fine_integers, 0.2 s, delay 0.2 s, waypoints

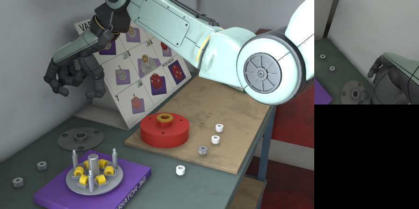R 765 -132 930, 2 -4 -100, 97 25 0, 24, tips 22 26 129, 22 86 130, 8 52 89, -13 49 80. Camera 238 451 1278, 44 -79 -43, -88 -48 0
76480,-13195,92988,19014,24524,-366,2447,2216,2574,12908,2222,8631,13037,816,5231,8939,-1349,4862,7964

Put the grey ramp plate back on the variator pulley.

78326,-14978,89631,21918,22048,-186,2322,2218,2701,12907,2172,8636,12992,810,5236,8871,-1349,4863,8028
